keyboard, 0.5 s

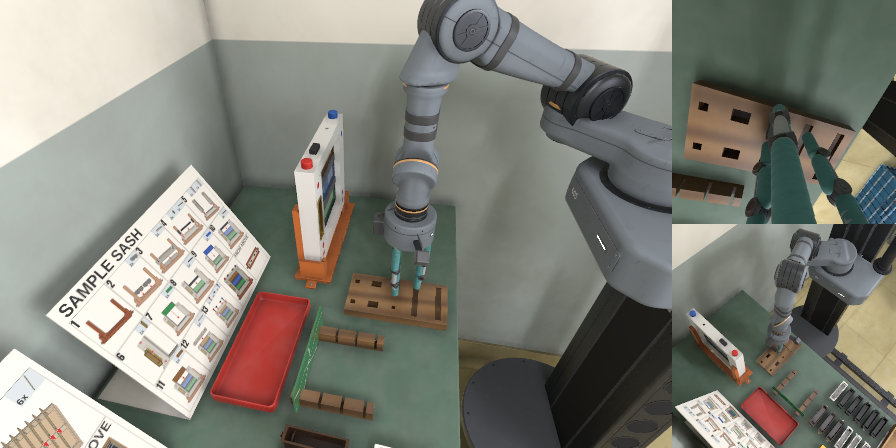R 129 667 598, 0 100 0, 65 0 76, 47. Base. Camera 1468, -2 64 77, 100 3 0

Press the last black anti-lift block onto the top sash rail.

> f3
